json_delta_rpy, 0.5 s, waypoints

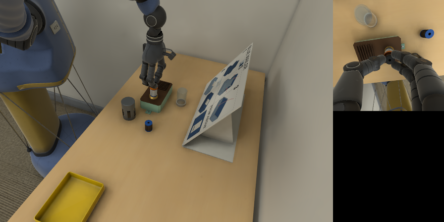R 588 -360 127, 0 0 -100, -62 -78 0, 12, tips 0 -18 175, 15 15 177, -15 18 177. Base. Camera 524 -1115 686, 12 71 -69, 99 -12 5

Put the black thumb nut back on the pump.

{"arm": {"position": {"x": -1.3, "y": -1.3, "z": -0.6}, "rotation": {"roll": 0.0, "pitch": 0.1, "yaw": -54.9}, "grip": 0.00, "thumb": {"thumb_x": 0.0, "thumb_y": 22.0, "thumb_z": -10.6}, "index": {"index_x": 0.0, "index_y": -14.2, "index_z": -5.7}, "middle": {"middle_x": 0.0, "middle_y": -19.5, "middle_z": -7.7}}, "base": {"forward": 0.0, "left": 0.1, "turn_left": 0.0}}
